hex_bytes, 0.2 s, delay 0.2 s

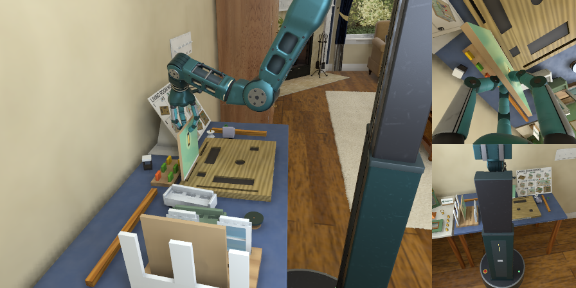R -130 422 992, 3 100 -1, 28 -2 -96, 4, tips 0 -7 149, 15 9 153, -5 3 151. Base. Camera 631, -2 44 90, 100 5 0

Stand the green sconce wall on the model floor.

80280084C800800800E86800800800800800800800800800800800800
